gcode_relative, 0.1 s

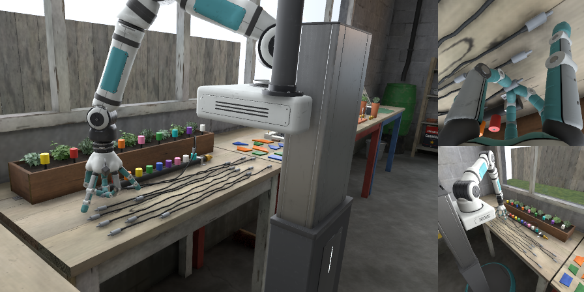R 461 294 26, 0 0 -100, 100 10 0, 10, tips 0 -13 132, 99 -32 140, 7 11 132, -7 11 132, -103 -33 138. Base. Camera -385 826 455, 59 -77 -25, -78 -62 5

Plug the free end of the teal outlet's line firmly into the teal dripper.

G91 G1 X0.5 Y-11.6 Z17.7 A0.0 B0.0 C0.0 S0.0
M100 (little) 1.1 0.4 0.8
